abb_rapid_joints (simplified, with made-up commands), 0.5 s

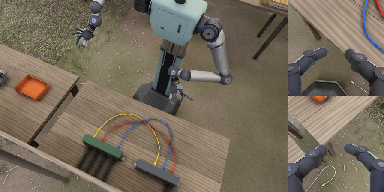R joints 104 117 -114 131 -47 -43 -150, 403 -575 1100, 57 -41 -71, -57 -82 2, 25, tips 0 -22 145, 23 102 129, 0 21 147, -23 101 131. L joints 8 44 -51 133 -21 -113 -151, 387 260 974, 44 49 -75, 71 -70 -4, 25, tips 0 22 145, 23 -103 129, 0 -21 147, -23 -102 130. Torso joints 880. Base. Camera 1094 303 2148, -46 -20 -86, -49 87 6
T_ROB_R: MoveAbsJ [104.0,117.5,-113.8,131.3,-47.4,-42.8,-149.9], v10, fine, tool0;
T_ROB_R: g_MoveTo 24.9;
T_ROB_R: Set_thumb [0.0,-22.1,144.9];
T_ROB_R: Set_index [23.0,102.2,129.3];
T_ROB_R: Set_middle [0.0,20.5,146.9];
T_ROB_R: Set_ring [-23.0,100.8,130.8];
T_ROB_L: MoveAbsJ [8.1,44.0,-51.3,133.4,-20.5,-113.2,-151.3], v10, fine, tool0;
T_ROB_L: g_MoveTo 25.2;
T_ROB_L: Set_thumb [0.0,22.3,144.9];
T_ROB_L: Set_index [23.0,-102.8,129.1];
T_ROB_L: Set_middle [0.0,-20.7,146.5];
T_ROB_L: Set_ring [-23.0,-102.2,129.5];
Set_torso [880.2];
Set_base [0.0,0.0,0.0];

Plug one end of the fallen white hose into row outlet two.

T_ROB_R: MoveAbsJ [104.0,117.3,-113.9,131.2,-47.5,-42.8,-149.7], v300, fine, tool0;
T_ROB_R: g_MoveTo 24.7;
T_ROB_R: Set_thumb [0.0,-22.0,144.9];
T_ROB_R: Set_index [23.0,102.5,129.4];
T_ROB_R: Set_middle [0.0,20.4,147.0];
T_ROB_R: Set_ring [-23.0,103.8,127.8];
T_ROB_L: MoveAbsJ [8.1,44.0,-51.2,133.2,-20.5,-113.0,-151.4], v300, fine, tool0;
T_ROB_L: g_MoveTo 25.5;
T_ROB_L: Set_thumb [0.0,22.4,145.3];
T_ROB_L: Set_index [23.0,-102.8,129.3];
T_ROB_L: Set_middle [0.0,-20.8,147.0];
T_ROB_L: Set_ring [-23.0,-102.7,129.5];
Set_base [-48.0,-125.3,-0.1];
